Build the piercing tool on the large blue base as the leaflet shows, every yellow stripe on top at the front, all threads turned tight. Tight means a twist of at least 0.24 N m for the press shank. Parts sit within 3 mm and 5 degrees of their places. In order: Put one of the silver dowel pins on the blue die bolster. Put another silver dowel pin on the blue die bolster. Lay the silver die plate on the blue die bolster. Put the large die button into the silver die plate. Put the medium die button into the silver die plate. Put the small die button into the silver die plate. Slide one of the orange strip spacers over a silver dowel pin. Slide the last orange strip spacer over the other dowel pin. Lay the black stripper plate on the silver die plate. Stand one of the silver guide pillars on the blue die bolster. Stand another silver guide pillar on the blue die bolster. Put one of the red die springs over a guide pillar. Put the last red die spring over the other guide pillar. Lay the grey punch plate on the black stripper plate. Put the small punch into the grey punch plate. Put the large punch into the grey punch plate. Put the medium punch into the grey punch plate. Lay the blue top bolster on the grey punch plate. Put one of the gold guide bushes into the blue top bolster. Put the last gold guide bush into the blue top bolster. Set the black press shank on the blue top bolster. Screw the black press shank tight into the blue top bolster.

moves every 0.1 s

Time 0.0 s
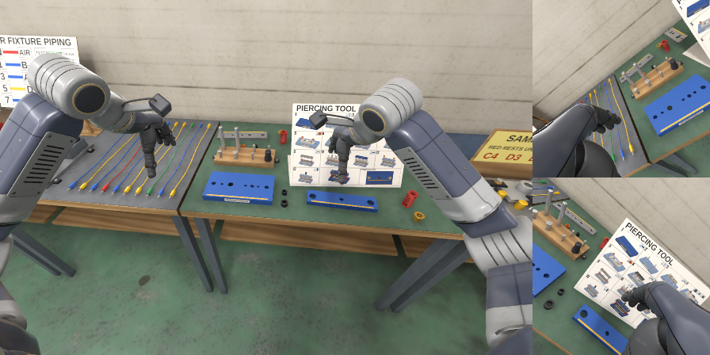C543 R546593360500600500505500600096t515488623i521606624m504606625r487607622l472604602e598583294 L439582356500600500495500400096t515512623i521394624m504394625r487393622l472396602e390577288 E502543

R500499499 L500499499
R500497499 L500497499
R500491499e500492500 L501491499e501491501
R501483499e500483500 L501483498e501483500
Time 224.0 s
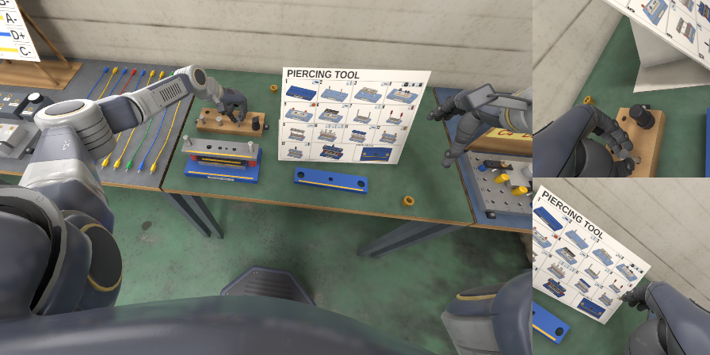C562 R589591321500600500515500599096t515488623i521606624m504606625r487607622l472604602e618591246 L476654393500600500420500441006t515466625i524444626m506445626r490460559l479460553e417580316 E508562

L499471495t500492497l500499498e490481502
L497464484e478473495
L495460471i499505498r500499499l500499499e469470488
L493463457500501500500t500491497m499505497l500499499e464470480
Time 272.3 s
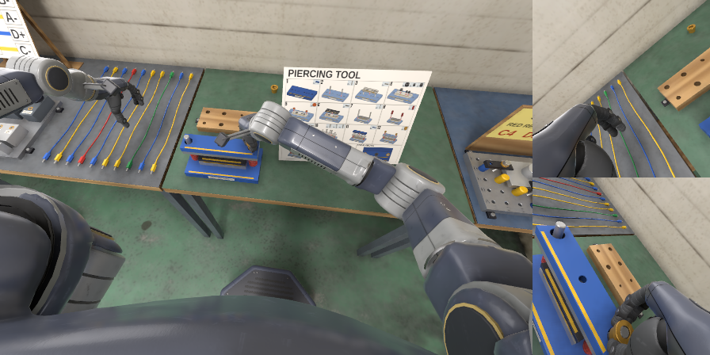C562 R489640353500600500464500593016t516529623i523558624m506562624r490543556l478542551e570601294 L404623370500600500485500401071t515496625i524411626m507410626r490460566l478461560e379545274 E508562

R502499499
Rt499510497i499496498m500494498
Rt500503499i500499500m500498499
Rt500499499i500501500m500501499
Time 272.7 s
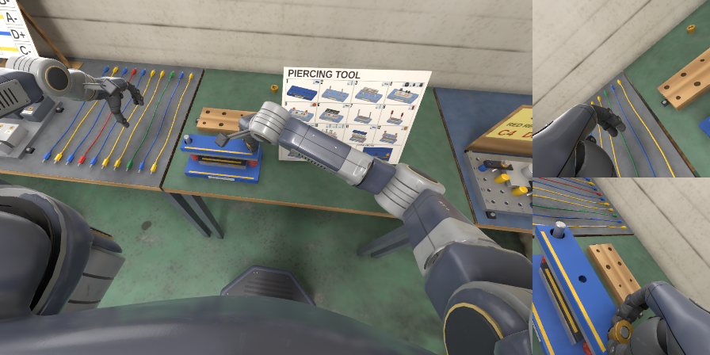C562 R489640353500600500464500593017t516528624i523559625m506562625r490543556l478542551e570601294 L404623370500600500485500401071t515496625i524411626m507410626r490460566l478461560e378545274 E508562

Rt500498500i500502500m500502500
Rt500497500i500504500m500504500
R501498499t500496500i500505500m500505500
Rt499488500i500516500m500512500r500500503l501498503
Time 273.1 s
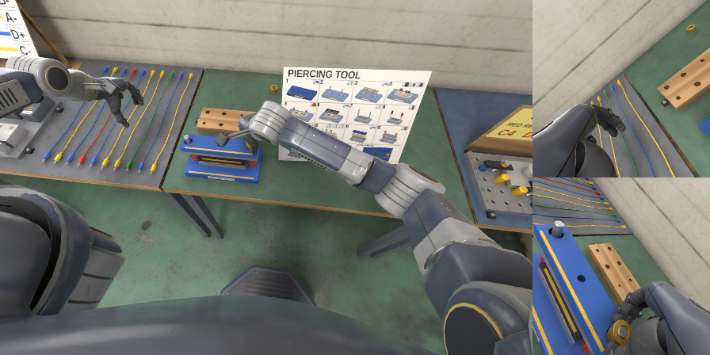C562 R489640353500600500464500593026t516524624i523564625m506567624r490543556l478542551e570601294 L404623370500600500485500401071t515496625i524411626m507410626r490460566l478461560e378545273 E508562

Rt499490501i500514501m500510501r500499504l501497505
Rt499493501i501510501m500508501r500498507l500499503
Rt500499500r500499504l501498503
Rt500501500r500501504l501499504
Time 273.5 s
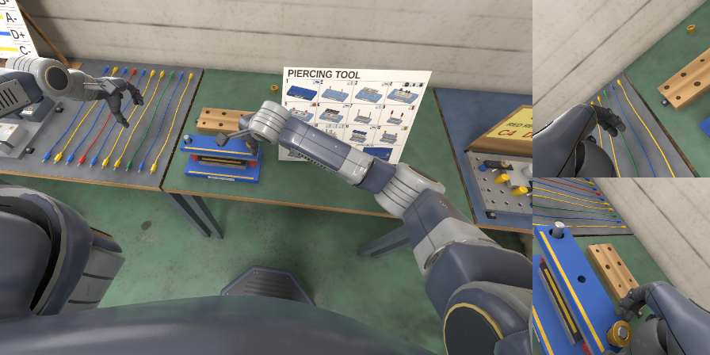C562 R489640353500600500464500593046t515516624i524576626m506577625r490541562l478539556e570601294 L404623370500600500485500401071t515496625i524411626m507410626r490460566l478461560e378545273 E508562

Rr500500502
Rr500500502
Rl500500501
Rr500499501l500500501
Rr500499501
hold
Rr500500501
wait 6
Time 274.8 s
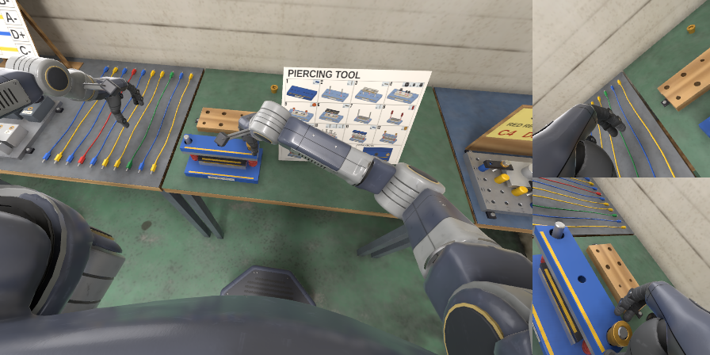C562 R489640353500600500464500593045t515516624i524576626m506577625r490540566l478539559e570601294 L404623370500600500485500401071t515496625i524411626m507410626r490460566l478461560e378545273 E508562

R502496499e501495503
R502492498
R502489498
R502488498
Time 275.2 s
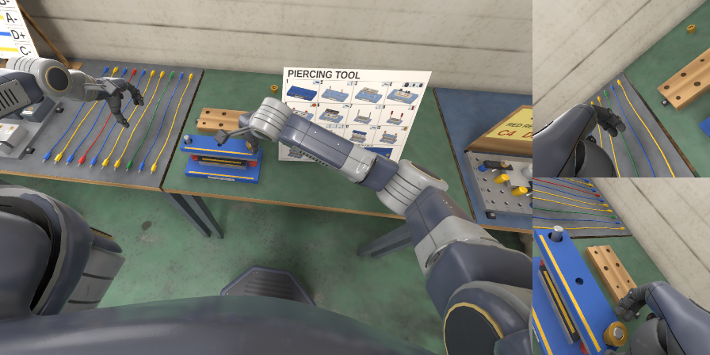C562 R489636353500600500464500593045t515516624i524576626m506577625r490540566l478539559e570600295 L404623370500600500485500401071t515496625i524411626m507410626r490460566l478461560e378545273 E508562

R502488498
R503491498
R502495499
hold
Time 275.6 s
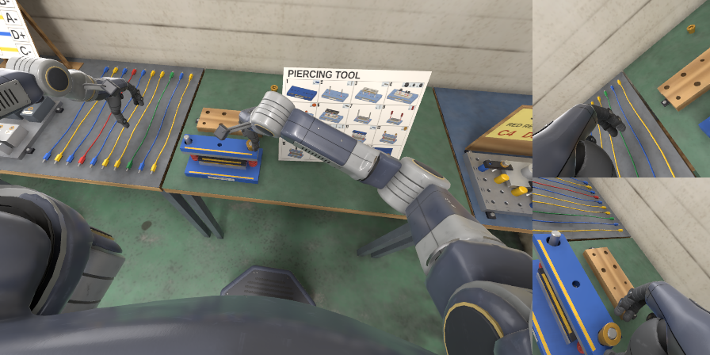C562 R490633353500600500464500593045t515516624i524576626m506577625r490540566l478539559e571599296 L404623370500600500485500401071t515496625i524411626m507410626r490460566l478461560e378545273 E508562

hold
R501499498
Rt500504500i500495500m501496500
Rt500512500i500487500m501488500
Rt500512500i500487500m500488500
Rt500510500i500493500m500495500
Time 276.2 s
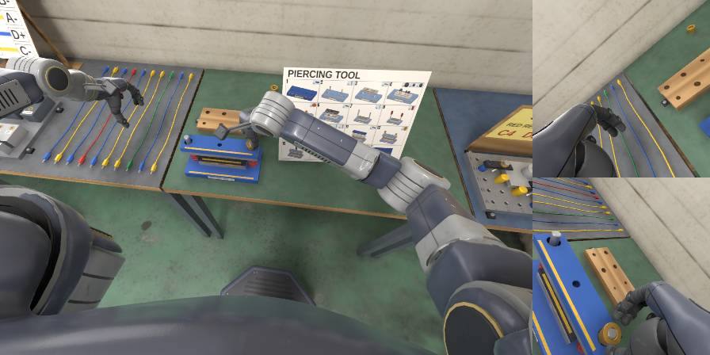C562 R490633352500600500464500593026t515526624i524566626m507567625r490540566l478539559e571599296 L404623370500600500485500401071t515496625i524411626m507410626r490460566l478461560e378545273 E508562

Rt500504500i500497500m500496500
Rt500499500i500498500m500499500
Rt501505498i499495498m500495498r500500499l500501499
Rt500502500i500500499m500498500r501500500l501500500
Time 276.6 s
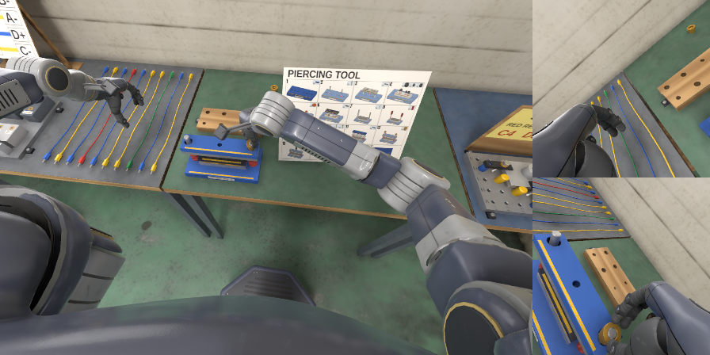C562 R490633352500600500464500593018t515530624i524562625m506564625r490540566l478539559e571599296 L404623370500600500485500401071t515496625i524411626m507410626r490460566l478461560e378545273 E508562

Rt500505499i499498499m500497499r500500499
Rt501509498i499497499m500496499r500500497l501501498
Rt500499501i500501501m500501501r499500500l500500501
Rm500502501r500500501l500500501
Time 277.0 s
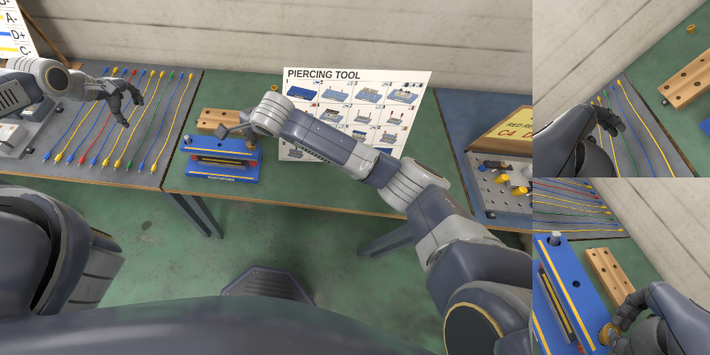C562 R490633352500600500464500593008t516537623i523559624m506560624r490540564l479539558e571599296 L404623370500600500485500401071t515496625i524411626m507410626r490460566l478461560e378545273 E508562

hold
hold
R501501499t500499500i500501500
R500502499
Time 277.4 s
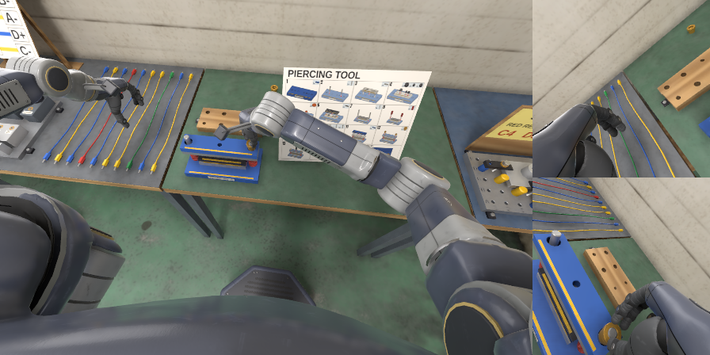C562 R490634353500600500464500593016t515531625i524562626m506563625r490540566l479539560e571599296 L404623370500600500485500401071t515496625i524411626m507410626r490460566l478461560e378545273 E508562

R500503499
R501503499
R501504499
R501505498
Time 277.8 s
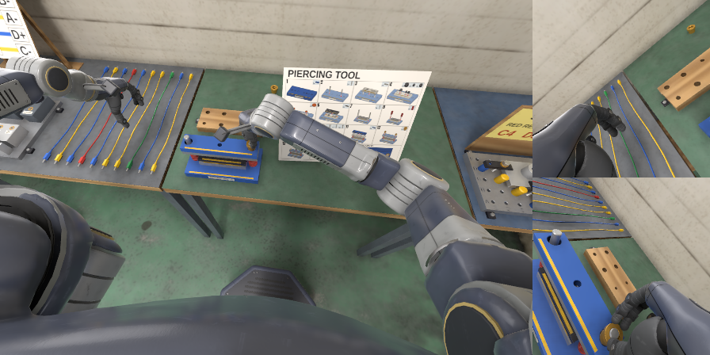C562 R490635353499600501464499593016t515531625i523563625m506562624r490540566l479539560e571599296 L404623370500600500485500401071t515496625i524411626m507410626r490460566l478461560e378545274 E508562

R501505498
R501507498
R501509498m500502502
R501509499
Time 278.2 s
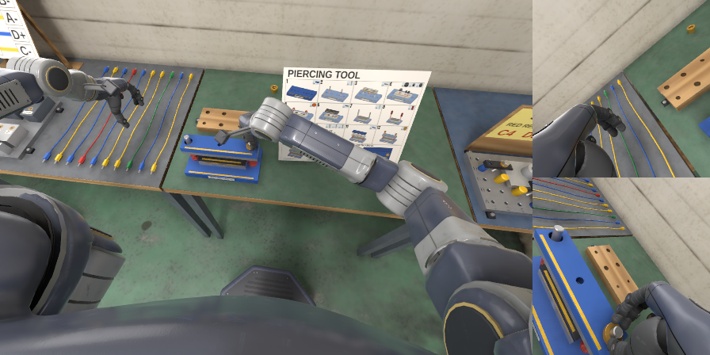C562 R490637353500600500464500593017t515531625i523563625m506563626r490540566l479539560e570600295 L404623370500600500485500401071t515496625i524411626m507410626r490460566l478461560e378545274 E508562

R501503499m500501500
R501502498
hold
Rm500499500
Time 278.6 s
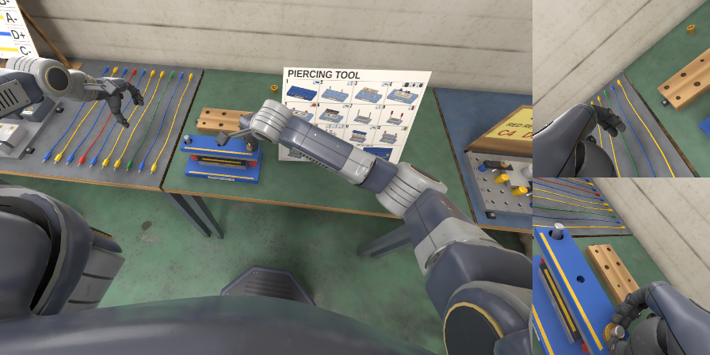C562 R490638353500600500464500593017t515531625i523563625m506564626r490540566l479539560e570601295 L404623370500600500485500401071t515496625i524411626m507410626r490460566l478461560e378545274 E508562

hold
hold
R501492499m500498499
R502483498m500498499
R506472498e504488508
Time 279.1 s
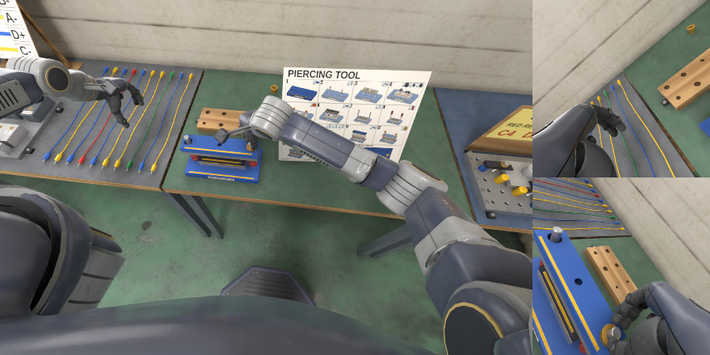C562 R490635352500600500464500593017t515531625i523563625m506562625r490540566l479539560e571600295 L404623370500600500485500401071t515496625i524411626m507410626r490460566l478461560e378545273 E508562

R515465498m500501500e510485508
R532463496m500501500e522489501
R548466494e533494492
R558471493e538496485
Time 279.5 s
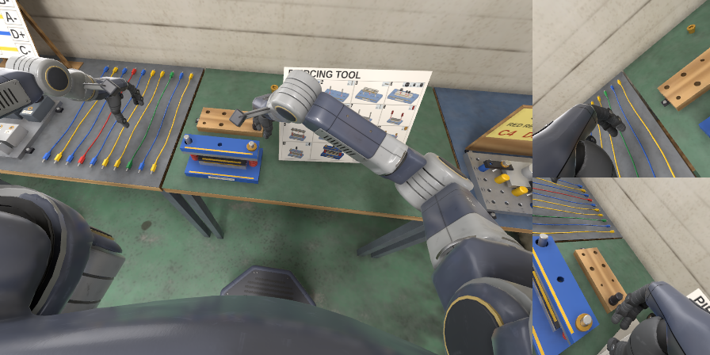C562 R503620351500600500464499593017t515531625i523563625m506563625r490540566l479539560e581595295 L404623370500600500485500401071t515496625i524411626m507410626r490460566l478461560e379545273 E508562

R562474493e539497480
R562475493e537497478
R562476494e533496477
R561476494e532494476
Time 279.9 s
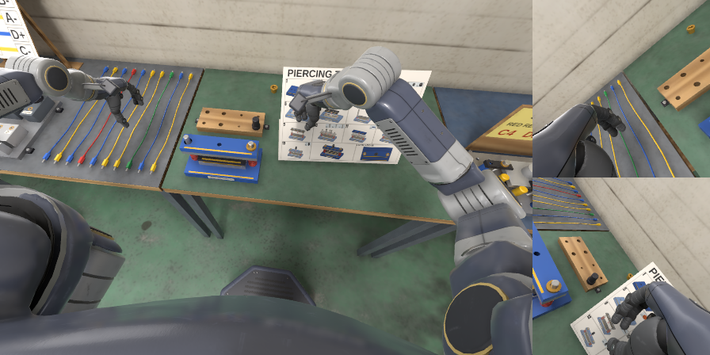C562 R529609349499600501464499593017t515531625i523563625m506563625r490540566l479539560e597594285 L403623370500600500485500401071t515496625i524411626m507410626r490460566l478461560e378545273 E508562

R562476493
R562476493
R561476493
R556478494
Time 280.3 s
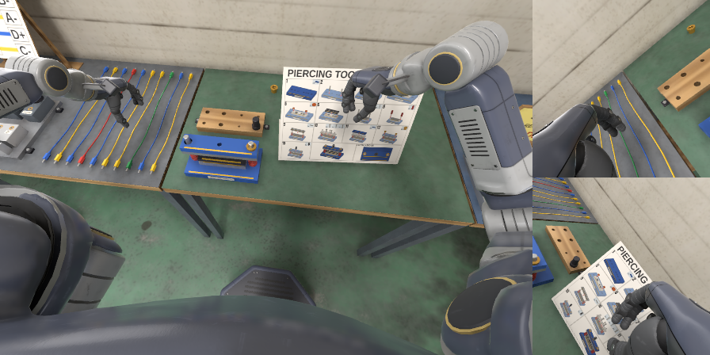C562 R556598346500600500464499593017t515531625i523563625m506563625r490540566l479539560e608592273 L403623370500600500485500401071t515496625i524411626m507410626r490460566l478461560e378545273 E508562

R548481495e517488484
R534486496
R520491497
R509496498
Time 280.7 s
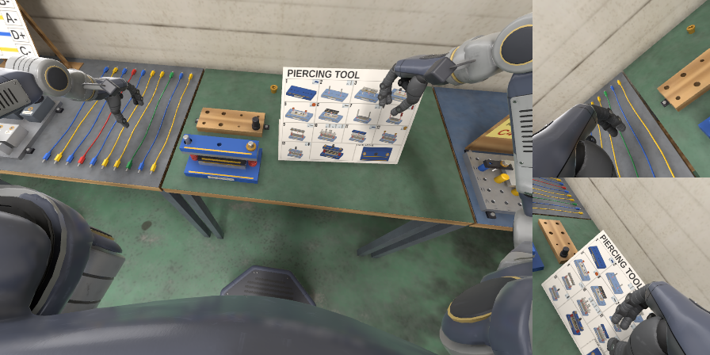C562 R571592344499600500464500593017t515531625i523563625m506563625r490540566l479539560e613588268 L403623370500600500485500401071t515496625i524411626m507410626r490460566l478461560e378545274 E508562

hold
hold
hold
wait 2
B506500500
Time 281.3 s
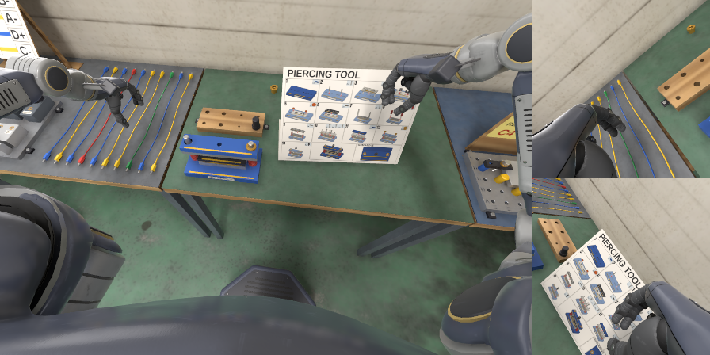C562 R572592344500600500464500593017t515531625i523563625m506563625r490540566l479539560e613588268 L403623370500600500485500401071t515496625i524411626m507410626r490460566l478461560e378545274 E508562

B516500500
B528500500
B537500499
R501503505499500500500 B544500499
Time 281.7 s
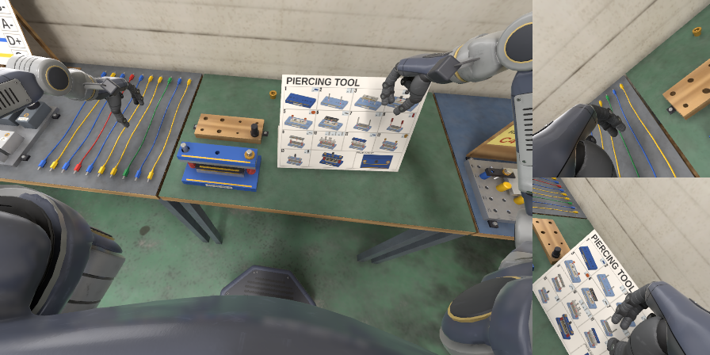C562 R572591345500600500464500593017t515531625i523563625m506563625r490540566l479539560e614588270 L404622371500600501485501401071t515496625i524411626m507410626r490460566l478461560e378545276 E508562

B548500500
B548499500
B545499499
B540500499
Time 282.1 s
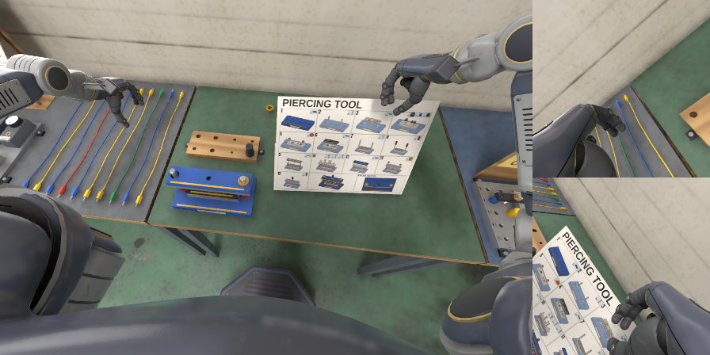C562 R572592344500600499464501593017t515531625i523563625m506563625r490540566l479539560e613588267 L403623370500600500485500401071t515496625i524411626m507410626r490460566l478461560e378545272 E508562

B532500500
R500498497 B522500500
B510500500
hold
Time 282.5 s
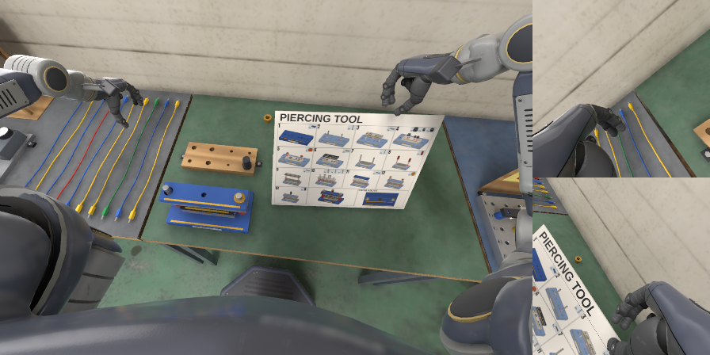C562 R572592343500600499464501593017t515531625i523563625m506563625r490540566l479539560e613588266 L403623369500600500485500401071t515496625i524411626m507410626r490460566l478461560e377545271 E508562

hold
hold
hold
hold
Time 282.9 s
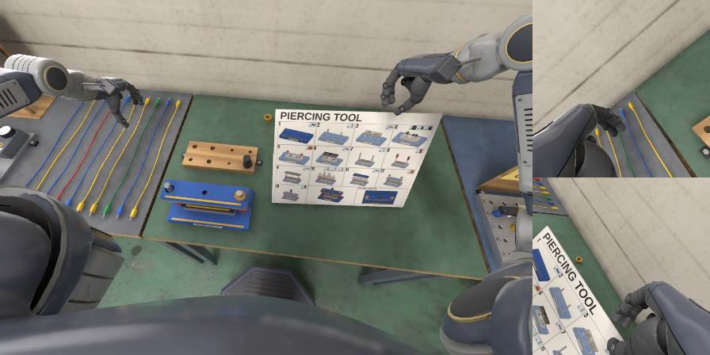C562 R572591344500600500464500593017t515531625i523563625m506563625r490540566l479539560e614588269 L403622371500600500485500401071t515496625i524411626m507410626r490460566l478461560e378545275 E508562

hold
hold
hold
hold
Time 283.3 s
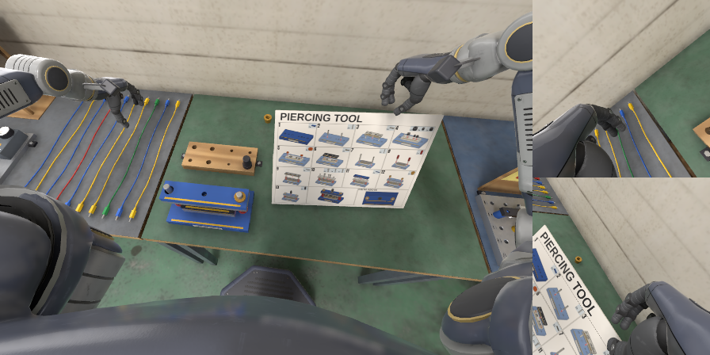C562 R572592344500600500464500593017t515531625i523563625m506563625r490540566l479539560e613588268 L403623370500600500485500401071t515496625i524411626m507410626r490460566l478461560e378545273 E508562

L508501501i500501500m500502500
L517504506t500497500i500505500m500505500
L531509511
L544512515t500497500i500505500m500505500e514496535
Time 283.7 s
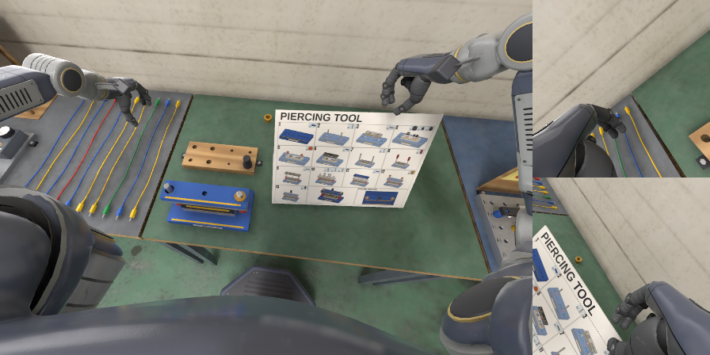C562 R572592344500600500464500593017t515531625i523563625m506563625r490540566l479539560e614588268 L411625373500600500485500401065t515494625i524415626m507414626r490460566l478461560e380545279 E508562

L554515518t500497500i500502500e520497543
L560516520t500497500e525503547
L562517520t500497500e528511546
L561517521i500502500m500502500e531518544
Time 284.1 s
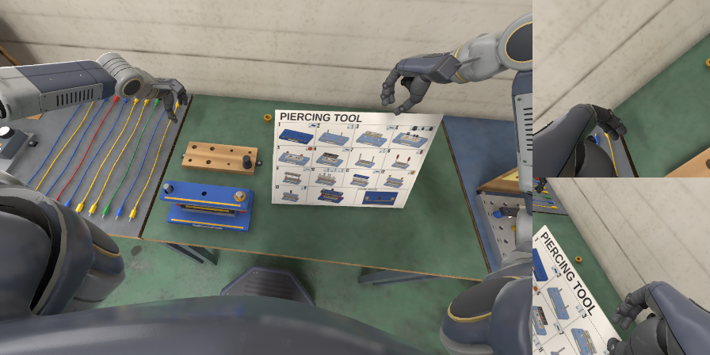C562 R572592344500600500464500593017t515531625i523563625m506563625r490540566l479539560e613588268 L436632382500600500485500401059t515491625i524417626m507417626r490460566l478461560e390546298 E508562

L561517521t500491500i499506500m499506499r500499498l501499498e535522542
L561516521t500498500i500501500m500501500r500499500l501500500e539522539
L561517520i500498500m500498500r500500501e546522537
L561517520t500503500e550520533
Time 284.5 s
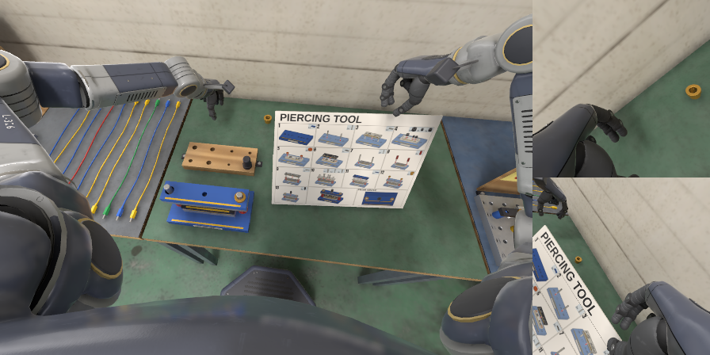C562 R572592344500600500464500593017t515531625i523563625m506563625r490540566l479539560e613588267 L463641391500600500485500401053t515487625i524419626m506419625r490459566l479461559e407555315 E508562

L561517520e554521529
L560517521e557522523
L559519520e562524518
L554520518
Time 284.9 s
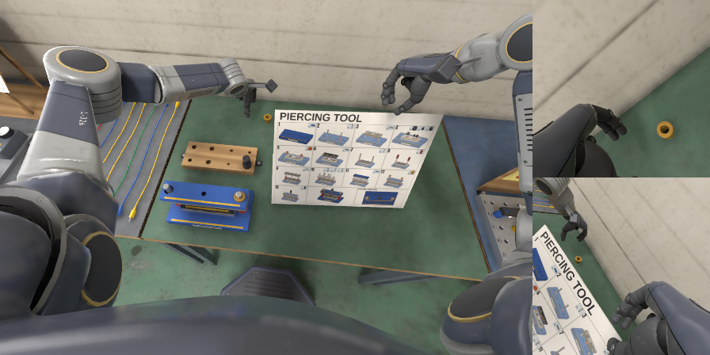C562 R572592344500600500464500593017t515531625i523563625m506563625r490540566l479539560e613588267 L490649400500600499485499401057t515489625i524417626m506417625r490460566l479461560e432564325 E508562

L540523513
L524524509
L510519504
L502514500
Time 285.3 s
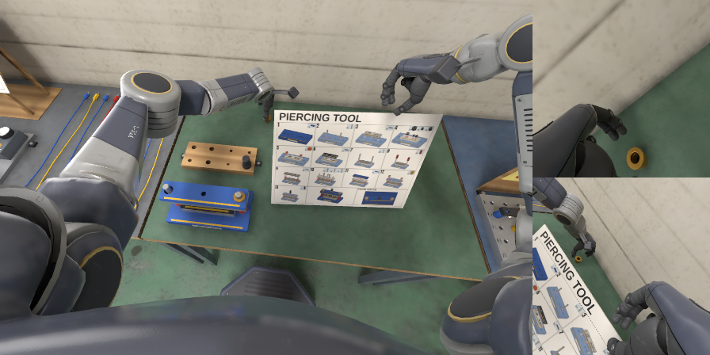C562 R571592344500600500464500593017t515531625i523563625m506563625r490540566l479539560e613588267 L503659404499600499485499401057t515489625i524417626m506417625r490460566l479461560e449574325 E508562

L498507500
hold
hold
hold
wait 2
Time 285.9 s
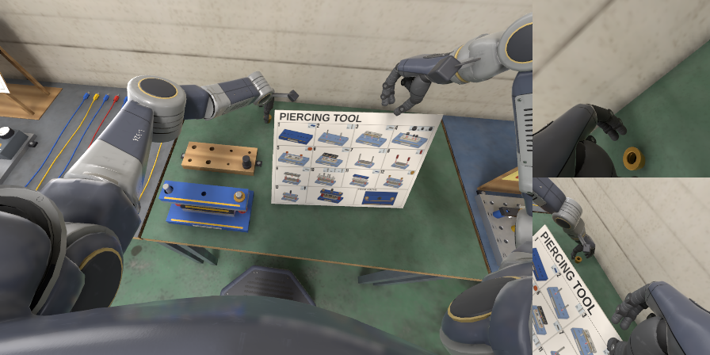C562 R572592344500600500464500593017t515531625i523563625m506563625r490540566l479539560e613588267 L503661405500600500485500401057t515489625i524417626m506417625r490460566l479461560e451576325 E508562

L498498498
hold
hold
hold
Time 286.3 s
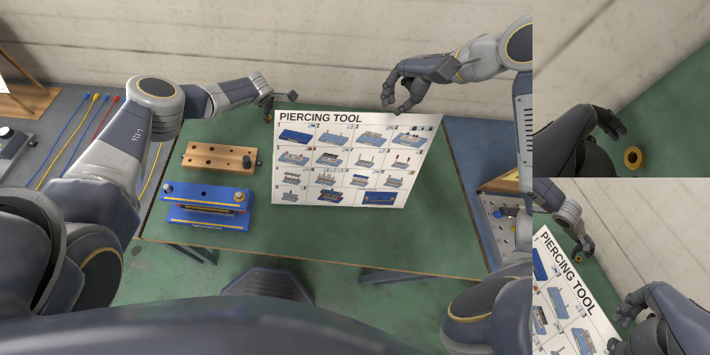C562 R572592344500600500464500593017t515531625i523563625m506563625r490540566l479539560e613588267 L502661405500600500485500401057t515489625i524417626m506417625r490460566l479461560e450576325 E508562

L499505498t500495500i500504500m500504500
L499511498i500505500m500505500
L499513498t500495500i500505500m500505500
L498510499t500496500i500505500m500505500
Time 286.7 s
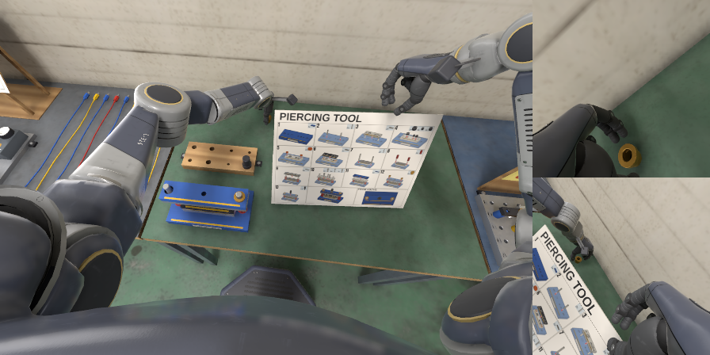C562 R572592344500600500464500593017t515531625i523563625m506563625r490540566l479539560e613588267 L502665405500600500485500401047t515484625i524422626m506422625r490460566l479461560e452579324 E508562

L499506498t500496500i500505500m500505500
Lt500496500i500505500m500505500
Lt500495500i500506500m500505500
Lt500495500i500506500m500505500
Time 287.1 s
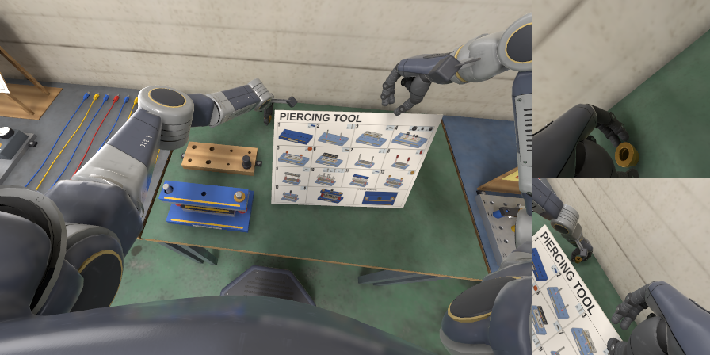C562 R572592344500600500464500593017t515531625i523563625m506563625r490540566l479539560e613588267 L502666405500600500485500401035t516479625i524429626m506429625r490460566l479461560e453580324 E508562

Lt499495500i500506500m500505500
Lt499495500i500506500m500505500
Lt500494500i500506500m500505500
Lt500499500i500501500m500505500
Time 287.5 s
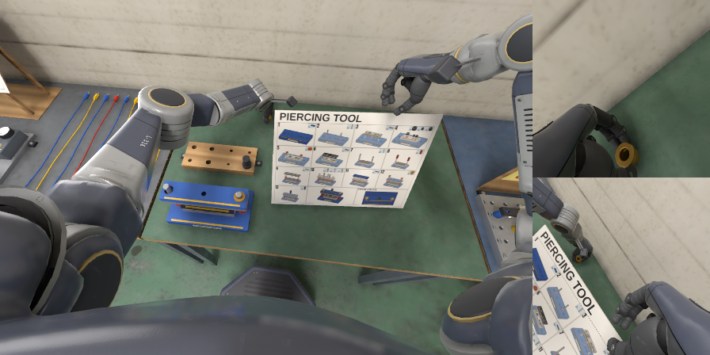C562 R572592344500600500464500593017t515531625i523563625m506563625r490540566l479539560e613588267 L502666405500600500485500401026t515475625i524434626m506434626r490460566l479461560e453580324 E508562

Lt501494499i500503499m500502499r500500499
Lt501488497i499506498m500504498r500500498l500500498
Lt501482495i499508498m500506497r500500497l500500497
Lr500500497
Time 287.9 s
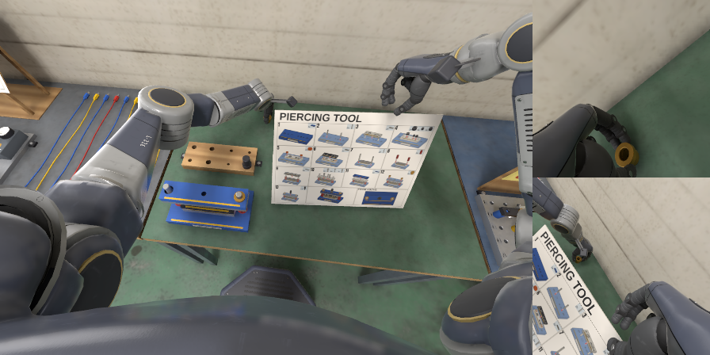C562 R572592344500600500464500593017t515531625i523563625m506563625r490540566l479539560e613588267 L502666405500600500485500401024t515473625i524435626m507434625r490460564l479461558e453580324 E508562

Lt502483495i499509497m499508497r500500497l501500497
Lm499509497r500500497
L499498499i498510497r500500497l501499498
L499493499t502483496r500500497l500500498
